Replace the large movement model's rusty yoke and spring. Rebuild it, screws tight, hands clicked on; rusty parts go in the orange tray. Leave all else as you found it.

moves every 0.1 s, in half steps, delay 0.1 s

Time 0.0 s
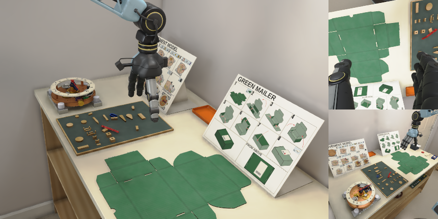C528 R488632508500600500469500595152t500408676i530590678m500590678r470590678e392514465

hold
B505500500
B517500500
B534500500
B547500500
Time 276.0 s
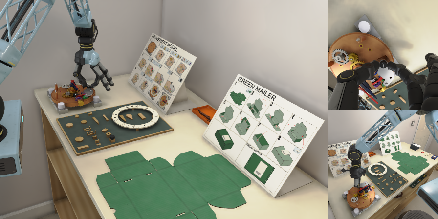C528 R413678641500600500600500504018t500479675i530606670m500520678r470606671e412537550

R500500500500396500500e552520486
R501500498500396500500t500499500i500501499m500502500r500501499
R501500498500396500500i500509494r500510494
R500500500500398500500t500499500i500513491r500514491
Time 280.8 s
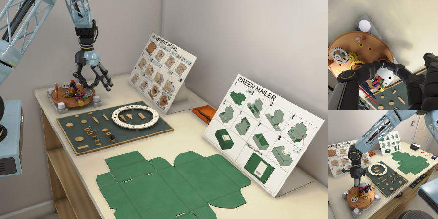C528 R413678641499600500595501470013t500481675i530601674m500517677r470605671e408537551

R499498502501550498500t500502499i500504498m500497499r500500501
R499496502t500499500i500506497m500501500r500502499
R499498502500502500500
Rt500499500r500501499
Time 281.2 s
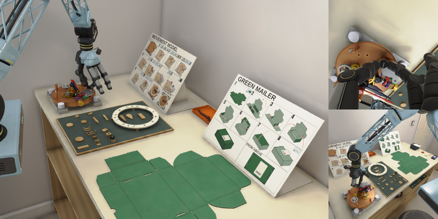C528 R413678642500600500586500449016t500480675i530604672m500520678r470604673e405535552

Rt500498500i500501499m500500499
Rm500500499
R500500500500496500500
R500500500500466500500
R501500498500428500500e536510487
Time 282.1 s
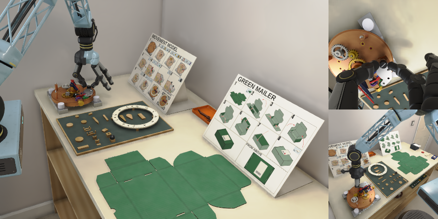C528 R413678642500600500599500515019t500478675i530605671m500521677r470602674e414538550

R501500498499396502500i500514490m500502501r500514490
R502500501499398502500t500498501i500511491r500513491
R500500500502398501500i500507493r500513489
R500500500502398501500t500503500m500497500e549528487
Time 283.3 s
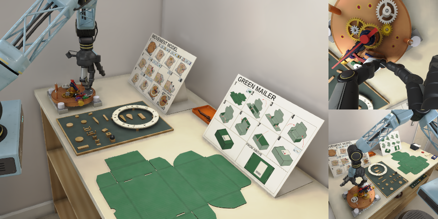C528 R413678642500600500537500593013t500480675i530618663m500517677r470619662e426544547

R498500499500604500500i500494504r500493505
R498500499500604500500i500494504r500493505e458480512
R498500499500604500500i500494504m500474488r500495504
R500500500500602500500i500492505r500494504
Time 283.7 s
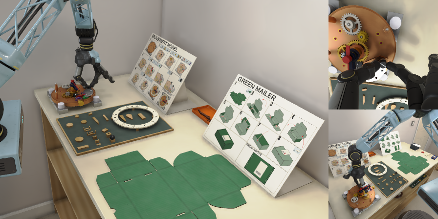C528 R413678641500600500590500544012t500481675i530611668m500517677r470611668e417540549

R499500502500602500500
R499500502500602500500i500494503r500498501
R499500502500602500500t500515494i500496502m500475489r500504498e455488513
R499498502500578500500t500507497i500499500m500488495r500504498
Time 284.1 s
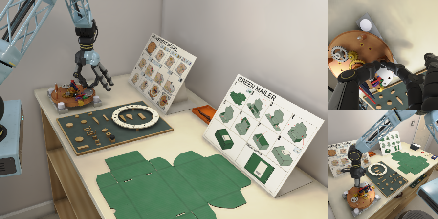C528 R413678641499600500597501474012t500481675i530603673m500517677r470603673e408536552

R499498502500540500500t500499500i500503499m500499500r500502499
R499498502501484498500m500501500
R497498501501434498500t500499500
R498500499500406500500t500499500m500500499e545512487
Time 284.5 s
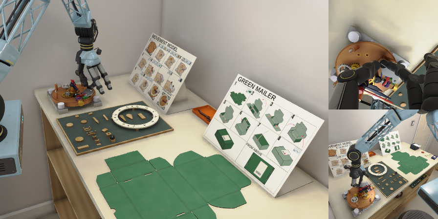C528 R413678642500600500591500459016t500480675i530606672m500520678r470606672e407536551

R501500498500396500500t500498500i500501499m500500499r500501499
R503500499500396500500t500497500m500501499
R500500500500396500500
R500500500499398502500i500502499e551522488
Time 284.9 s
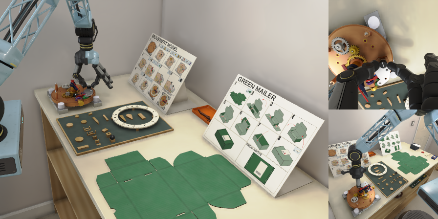C528 R413678642500600500596500529019t500478675i530606671m500520677r470606672e416539549

R501500498499398502500t500498500i500510493m500501500r500510493
R501500498500398500500i500512491m500501501r500514490
R500502500500398500500t500502501i500516487m500498501r500517487e549528487
R500500500500398500500t500503501m500496501
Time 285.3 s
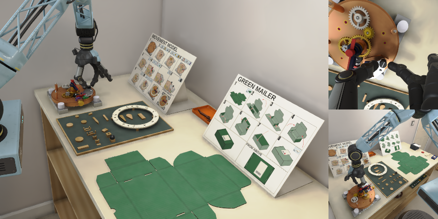C528 R413678642500600500552500585022t500476675i530615665m500522678r470616664e426544547

R503500499499406502500t500504501m500495500
R500500500500440500500t500505500m500494500
R500504500500482500500t500506500m500499500
R500502500500536500500t500507497i500498502m500490496r500499500
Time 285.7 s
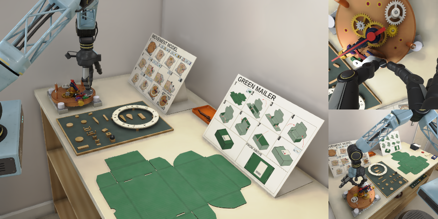C528 R413678642500600500501500600015t500479676i530624657m500518679r470624658e432548545

R500502500500576500500t500513494i500493506m500480491r500496504e473482508
R498502499500598500500t500518492m500471486r500492506
R498502499500604500500i500492506m500473487r500492506
R498500499500606500500i500492506r500492506
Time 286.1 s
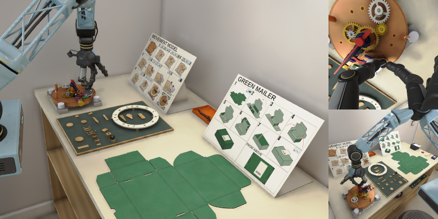C528 R413678641500600500550500587012t500481675i530619662m500517678r470619662e425543547

R498500499500604500500i500492506r500492506e456478511
R498500499500604500500i500492505r500492505
R499500502500604500500i500492505r500492505
R499500502500604500500i500492505r500492505
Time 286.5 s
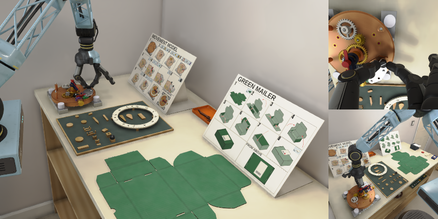C528 R413678641499600500595501531012t500481675i530609669m500517678r470609669e415539550

R499500502501602498500i500492505r500492505e455484513
R499500502501602498500i500492505r500492505
R498500504500584500500t500509496i500497501m500484494r500497501
R498498504500548500500t500501500i500504498m500498500r500504497
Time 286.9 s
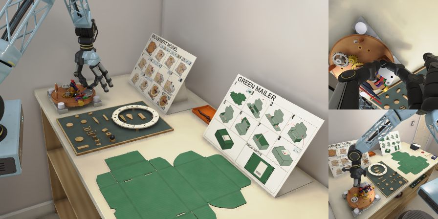C528 R413678641500600500592500461012t500481675i530600674m500517678r470600674e407536552

R499498502500496500500t500499500i500506496m500501500r500506496
R499498502500444500500i500505497
R500500500500410500500t500498500
R500500500500396500500t500498500m500499499e548516486
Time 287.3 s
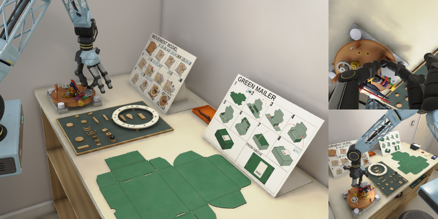C528 R413678642500600500596500471016t500481676i530605671m500520679r470605671e409537551

R499500497500396500500t500496500m500502499
R501500498502396501500
R501502498502396501500m500502500
R501500498500396500500t500498500i500509494r500509494e552524486
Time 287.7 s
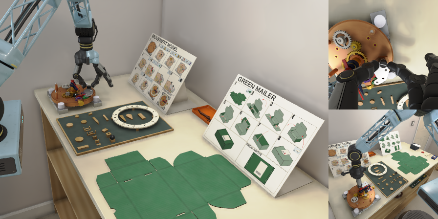C528 R413678642500600500590500543021t500477676i530605671m500521677r470605671e418540548

R503500499500398500500i500513491r500512492
R502500501500398500500t500502500i500518487m500499500r500518487
R502500501499400502500t500505500m500496500
R500500500499404502500e546530490
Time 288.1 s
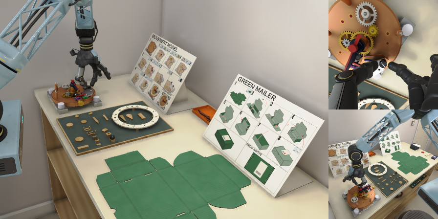C528 R413678642500600500531500595020t500477676i530622659m500521678r470622659e428545546

R500502500500434500500t500505500m500496500
Rt500499500m500496500
R498502499500526500500t500502499m500497499
R500502500500568500500t500509497i500497503m500487495r500496504
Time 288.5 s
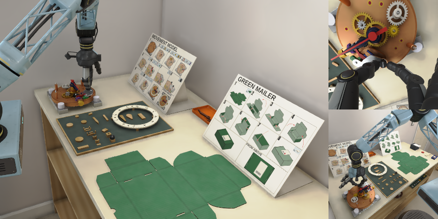C528 R413678642500600500503500600016t500479676i530624657m500518678r470624657e431547545

R501500498500594500500t500516493i500493506m500478490r500493506e463476510
R498500499500602500500t500519492m500474488
R500500500500604500500i500492506r500492506
R498500499500604500500t500517493i500492506r500492506
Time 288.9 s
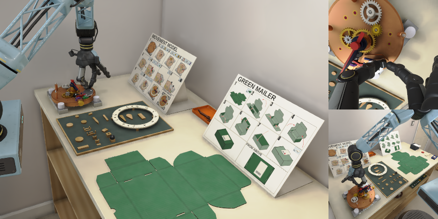C528 R413678641500600500563500578012t500481675i530618662m500517677r470618663e423542548

R498500499500604500500i500492506r500492506e456480511
R498500499500602500500i500492505r500492505
R499500502500602500500i500492505m500474488r500492505
R499500502500602500500i500493504r500492505
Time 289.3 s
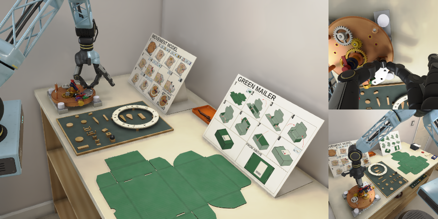C528 R413678641500600500599500517012t500481675i530609669m500517677r470609669e413538550

R499498502500602500500i500492504r500492505e455486513
R499498502500590500500t500511496i500496502m500483493r500496502
R499498502500556500500t500503499i500502499m500496499r500502498
R499498502t500499500i500505497m500501500r500506497
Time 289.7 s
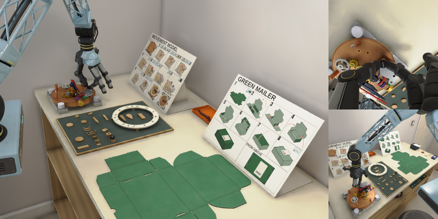C528 R413678641499600500588501452012t500482675i530601673m500517678r470601674e406536552

R499498502
Rt500498500m500500499
Rt500498500
Rt500497500m500501499r500501499
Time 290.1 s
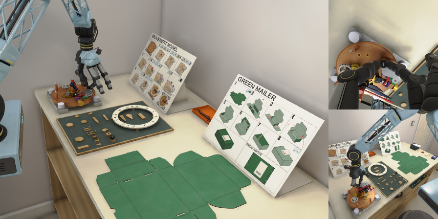C528 R413678642499600500586501449017t500480675i530606670m500520678r470607671e405536552

hold
R498500499500472500500r500501499
R499500497500432500500r500499500
R501500498500404500500e547512488
R501500498500396500500
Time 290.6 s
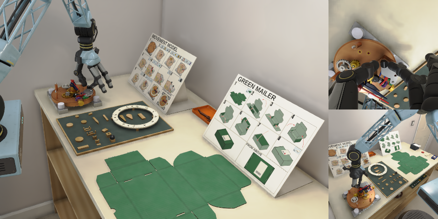C528 R412678642500600500597500477020t500478675i530606670m500521677r470607670e410537551

R503500499500396500500t500499500i500505497r500504497
R501500498500398500500i500508495m500501500r500508495e548520484
R500500500502398501500t500498501i500512492m500501501r500512491
R501500498500398500500i500512491r500512491
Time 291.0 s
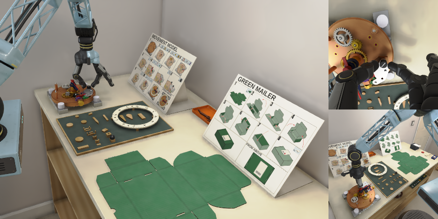C528 R413678642500600500583500555021t500477675i530613666m500522677r470613666e420541548

R500500500500396500500i500510492r500510492
R500500500500398500500t500503500i500507494m500498500r500508494e551528489
R503500499499400502500t500505500m500495500
R503500499499410502500t500505500
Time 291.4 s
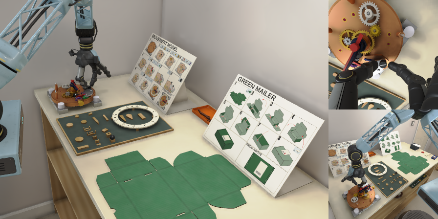C528 R413678642500600500534500594021t500477676i530623658m500521678r470624657e429546546

R500502500500444500500t500505500m500495500
R498502499500488500500t500501500m500495500
R500502500500540500500t500505498m500494498r500499501
R500502500500578500500t500511496i500494505m500483493r500496504e468482508
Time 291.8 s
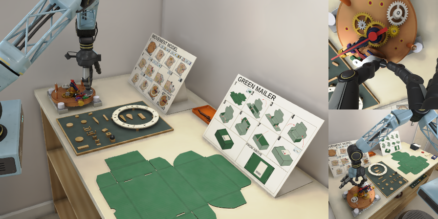C528 R413678641500600500505500600015t500480676i530624657m500518679r470625657e431547546

R498502499500598500500t500517492i500493506m500474487r500492507
R498502499500604500500t500518492i500492506m500474487r500491508
R498500499500604500500t500518492i500492506m500473487r500492507
R498500499500604500500i500492506m500474488r500491507e455478513
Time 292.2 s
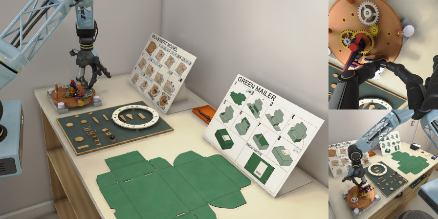C528 R413678641500600500567500575012t500481675i530617663m500516677r470617663e422542548

R498500499500604500500t500517493i500492505r500493505
R498500499500604500500t500514495i500492505m500479491
R497500501500602500500t500510497i500492505m500484494r500499500e454484515
R499500502500602500500t500506498m500490496r500504497
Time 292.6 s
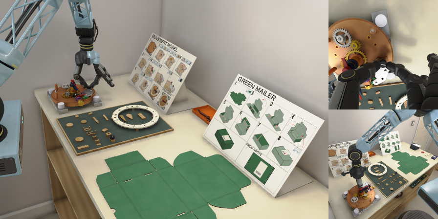C528 R413678641499600500599500511011t500482675i530607670m500517678r470607671e413538550

R499500502498602499500t500503499i500501500m500493497r500508494
R499500502498582499500t500502499i500502499m500496499r500505497
R499500502501544498500t500501500m500499500r500499500
R500498500501490498500t500499500m500499500r500498501e508500497
